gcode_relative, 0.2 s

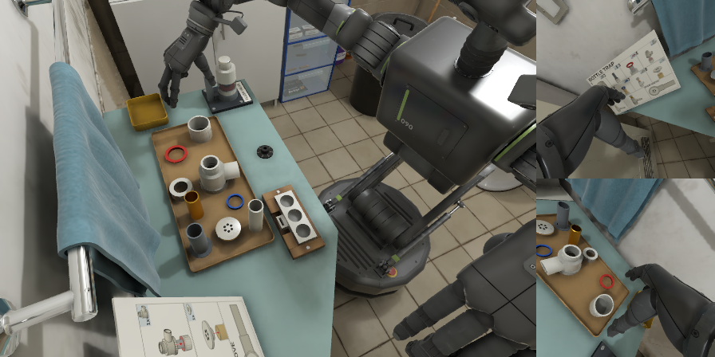R 523 -388 922, 0 0 -100, 99 13 0, 96, tips 15 -12 123, 23 106 124, 6 106 125, -10 40 67, -21 39 60. L 516 236 1082, 0 0 -100, -100 0 0, 96, tips 15 12 123, 21 -106 124, 4 -106 125, -13 -107 122, -28 -104 102. Base. Camera 714 182 1392, -35 -45 -82, -82 57 4

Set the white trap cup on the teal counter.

T1 G91 G1 X0.0 Y0.0 Z-17.2
T1 M100 (thumb) 0.2 4.2 0.9
T1 M100 (index) 0.1 -8.1 1.0
T1 M100 (middle) 0.2 -5.0 0.0
